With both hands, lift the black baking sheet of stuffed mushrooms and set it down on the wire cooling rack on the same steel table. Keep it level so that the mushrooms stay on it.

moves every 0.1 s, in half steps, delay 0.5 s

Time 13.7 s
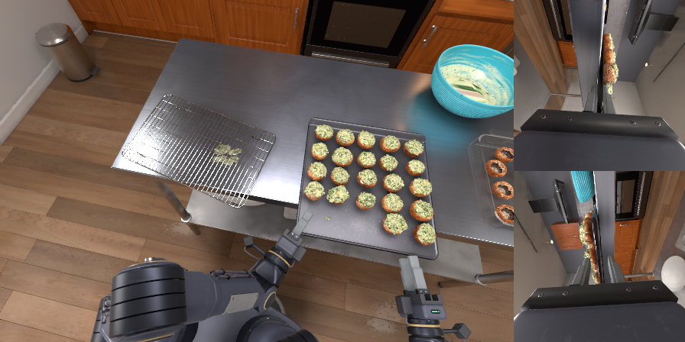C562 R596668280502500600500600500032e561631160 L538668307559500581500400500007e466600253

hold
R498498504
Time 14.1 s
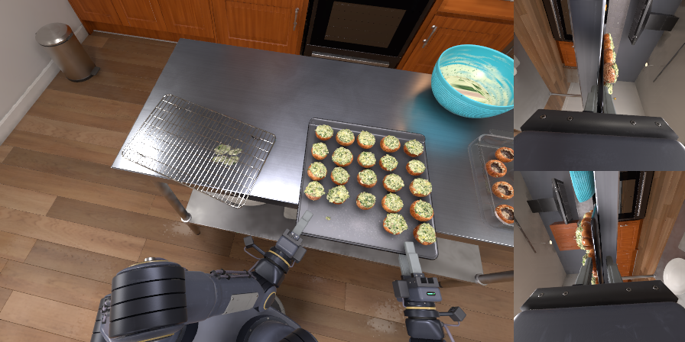C562 R596668288502500600500600500019e569634163 L538668307559500581500400500007e466600253

hold
hold
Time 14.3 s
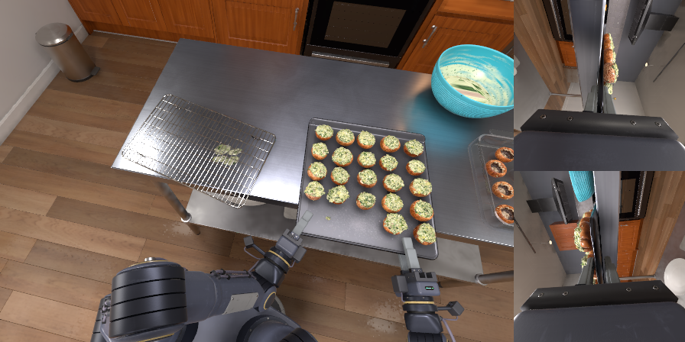C562 R596668290502500600500600500019e571636164 L538668307559500581500400500007e466600253

hold
R498498499
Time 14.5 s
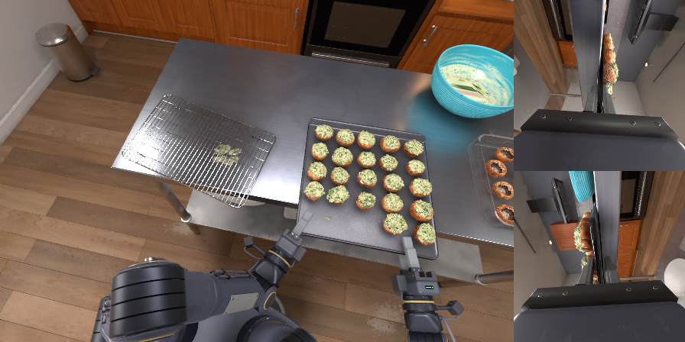C562 R596668290502500600500600500012e572636164 L538668307559500581500400500007e466600253

hold
hold
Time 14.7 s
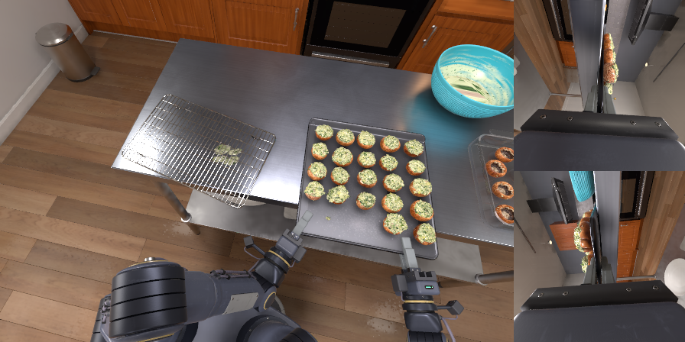C562 R596668290502500600500600500007e572636164 L538668307559500581500400500007e466600253

R498488499 L497486501503498499500
R498474499503500499500 L497474501
R498456499 L497454501505500498500
R496444498508502497500 L497444501
R497446496 L498444499512500495500
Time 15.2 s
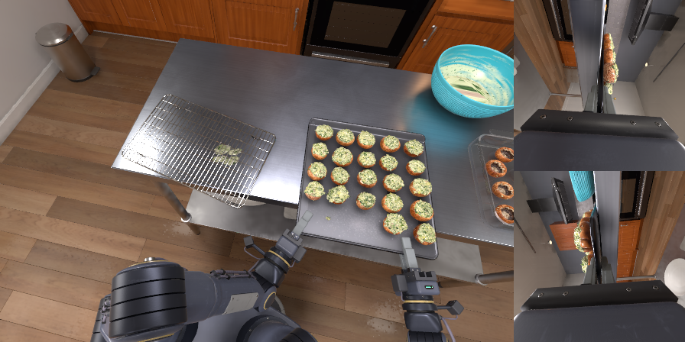C562 R596668290502500600500600500007e572636164 L538668307559500581500400500007e466600253

R499458497 L499458497514498494500
R499472497 L499474497513498493500
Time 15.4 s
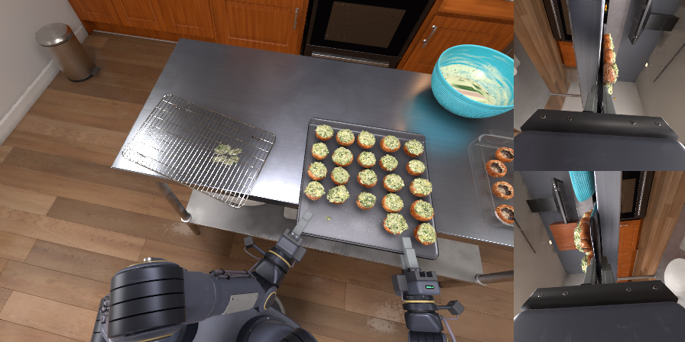C562 R596668290502500600500600500007e571636164 L538668306559500581500400500007e465599253

R499484497508500497500
hold
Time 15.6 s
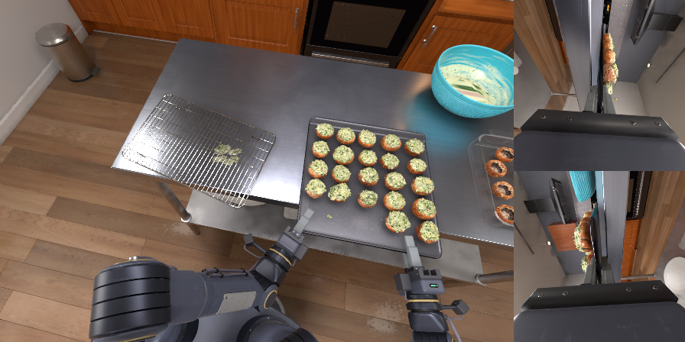C562 R596663291502503600499600497007e569631165 L538663307559503581502400503007e461597252

R496494498508500497500
R496494498510500498500
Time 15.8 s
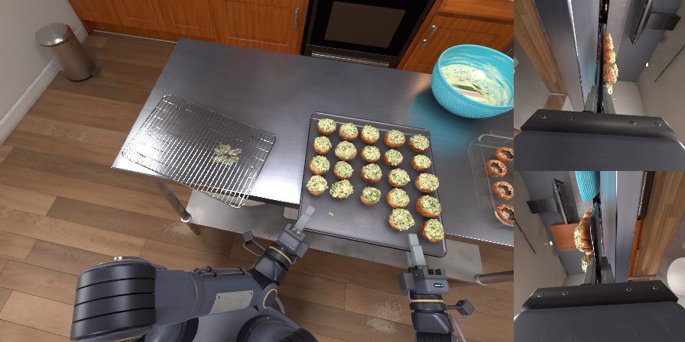C562 R596659290502501600499600499007e566628166 L538658307559502580501400501007e457595252

hold
L498492499509500496500
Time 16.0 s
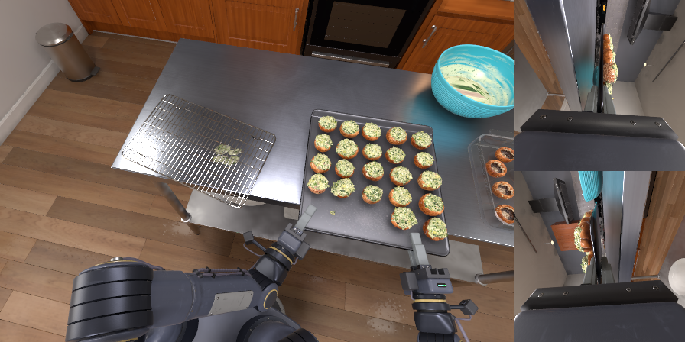C562 R597657290502501600500600499007e565627166 L538657307559501581501400500007e456595252

hold
hold
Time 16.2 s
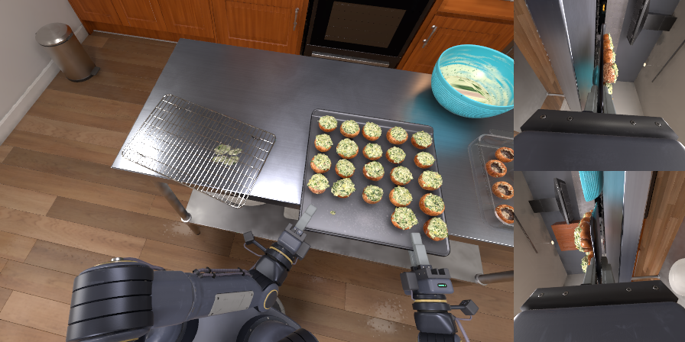C562 R597657290502500600500600500007e565627166 L538657307559500581500400500007e456595252

R497492496508500497500
hold
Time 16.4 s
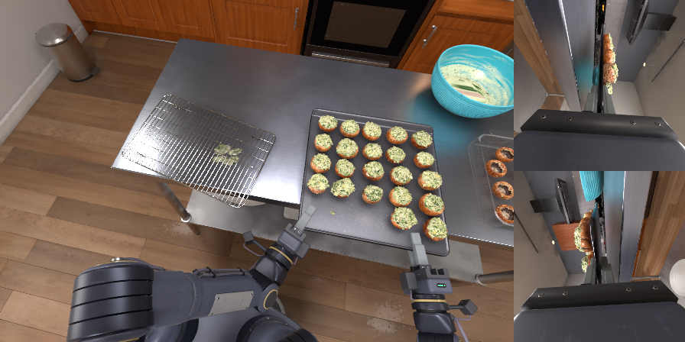C562 R597657291502499600500600501007e566628165 L538657307559500581500400499007e456595252

R496486498 L496488500
R494478504 L494478504510500494500
R487470512508500497500 L487470512
R478466520 L478466522
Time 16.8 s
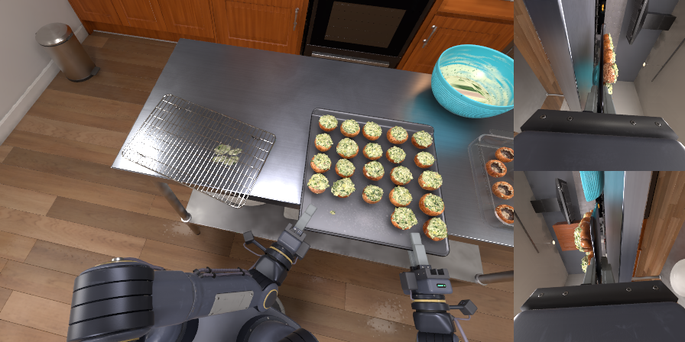C562 R597657291502499600500600501007e566628165 L538657307559500581500400499007e456595252

R464466531508500497500 L464466536
R451468540508502497500e537538498 L451470544
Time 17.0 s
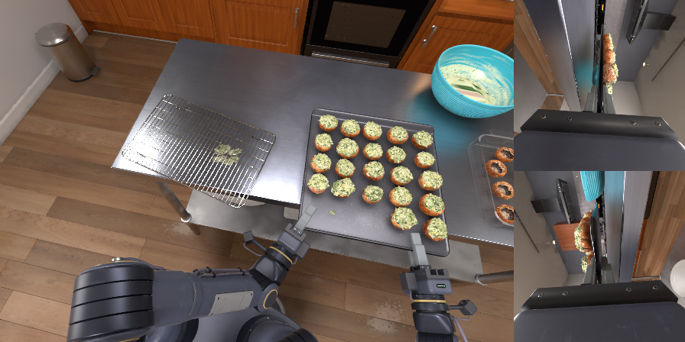C562 R597657290502499600500600501007e566628165 L538657307559500581500400499007e456595252

R443474543e546544503 L443476547
R438480538e526500520 L440480544
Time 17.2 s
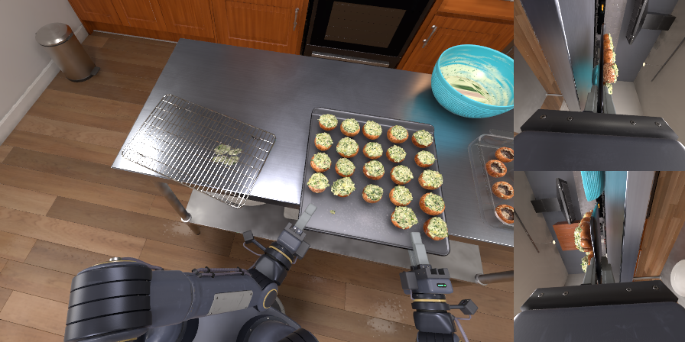C562 R596656291502499600500600501007e566628165 L538656307559499581500400499007e455595252

R439482532e495444540 L442484540509498496500
R434482534e471404562 L436482542509500496500
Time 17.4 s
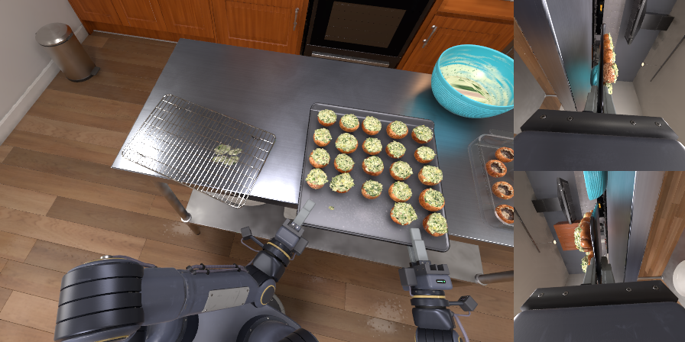C562 R595654292502498600500600502007e566627166 L537654309559499581500400498007e452593253

R419482540508500497500e456392579 L422484548
R407484543e451400587 L408486550
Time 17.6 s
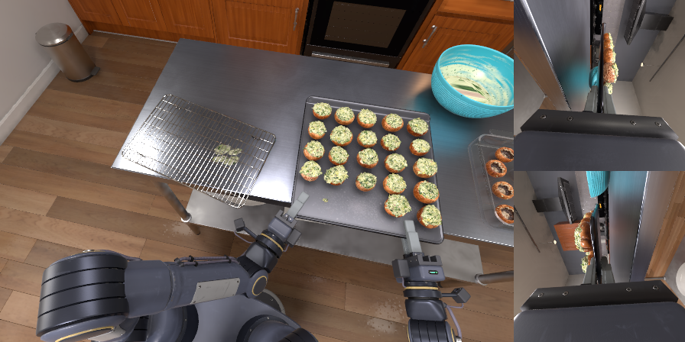C562 R591651296503498600500600502007e569630166 L533651313560499580500400498007e446592255

R401486542e458420582 L402488547507500495500
R400486539507500499500e470440577 L401486544
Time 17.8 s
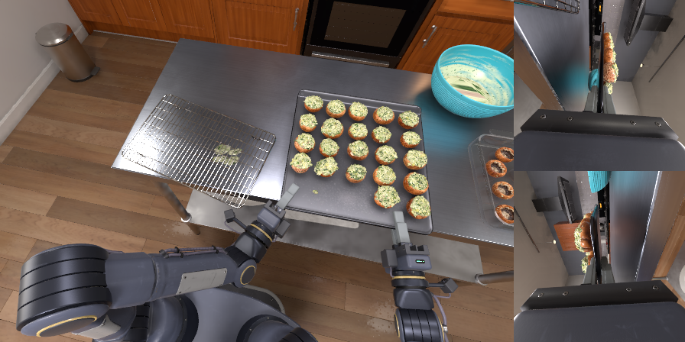C562 R584649302504498600500600502007e571630168 L526649318560499580500400498007e440592256

R398488534507502499500e480454571 L401488542
R394488532e486460571 L397488540507500495500
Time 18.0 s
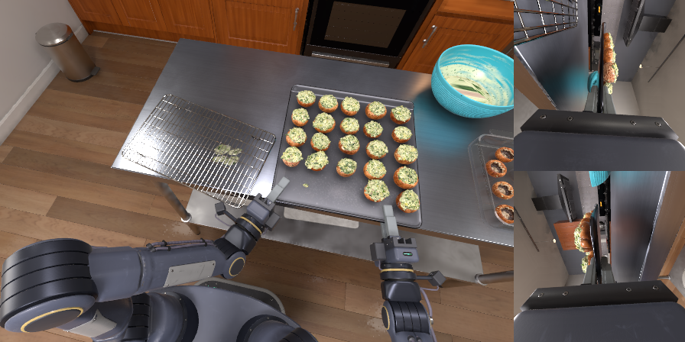C562 R578648306504498600500600502007e568620175 L520648323561498579500400498007e435591258

R392488528508500497500e488464577 L394488536
R393486525508500497500e486468580 L394488532
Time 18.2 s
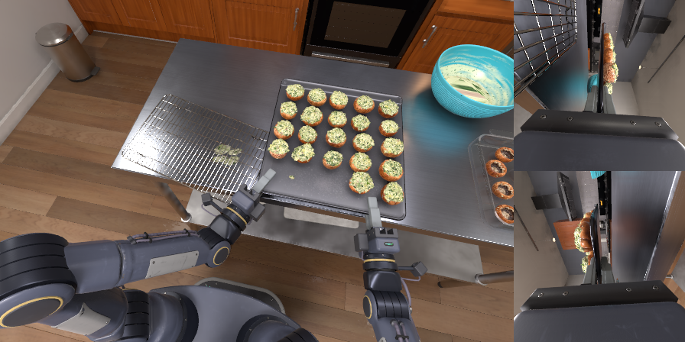C562 R569647311505498600501600502007e562609184 L511647328562498579500400498007e427591259

R393488520e477470585 L397490526510500494500
R391488516508500497500e466470590 L393490525
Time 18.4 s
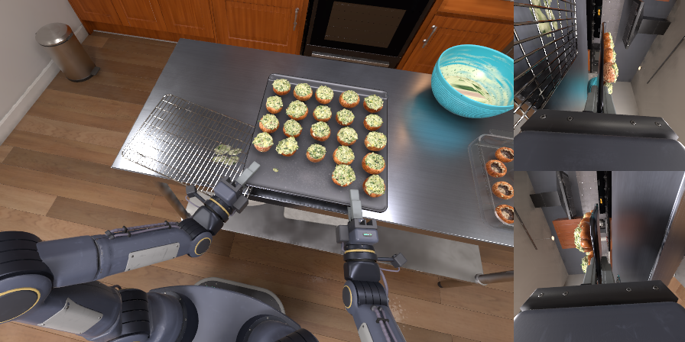C562 R561647314505498600501600502007e559603192 L503647332562498578500400498007e418591259

R388490513508502497500e454472591 L391492521
R388490508e441476585 L393490517509500496500
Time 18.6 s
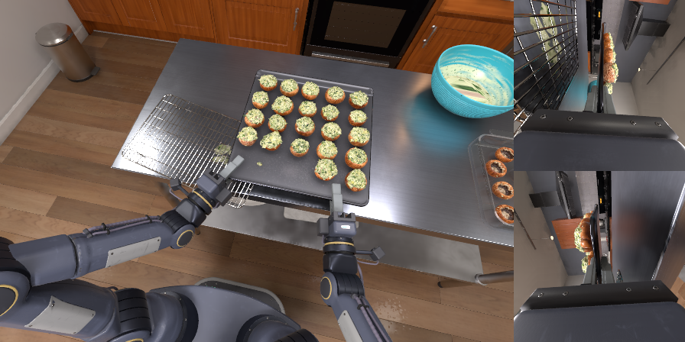C562 R548647319507498600500600502007e557600200 L491647337563499578500400498007e410592257

R390492505e433480576 L394492511
R387492501508500497500e425484569 L393492508510502494500
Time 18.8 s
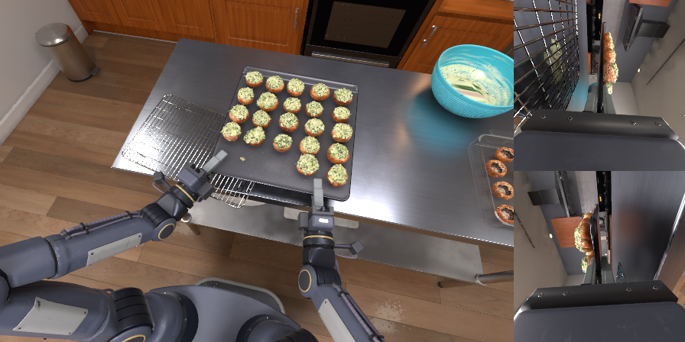C562 R537647322508498600500600502007e556597208 L480647340563499577500400499007e403593254

R387494497e418488564 L392494501
R390498491507500499500e417494554 L394496496
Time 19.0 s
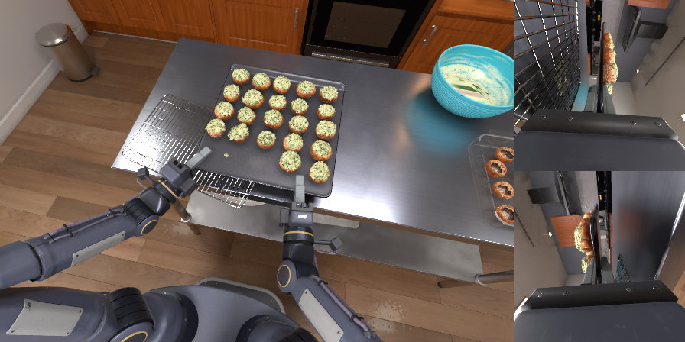C562 R529647323508498600500600502007e553595217 L472647342564499577500400498007e398594251

R395500483507500499500e416498543 L398498489509500496500
R400504476e416502534 L403502483
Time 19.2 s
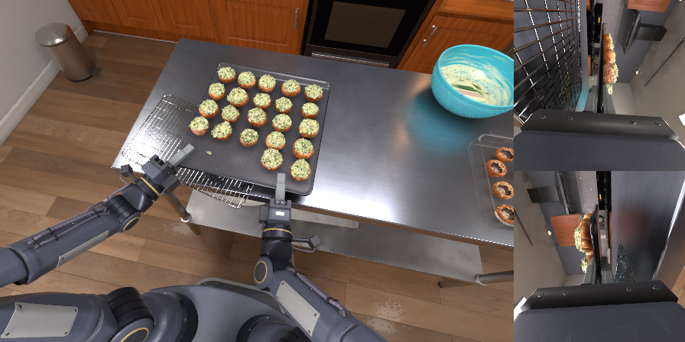C562 R515647325510498599501600502007e547593226 L458647345564499576500400499007e395595247

R410506470510500498500 L415506477509500496500
R428510470 L433508473
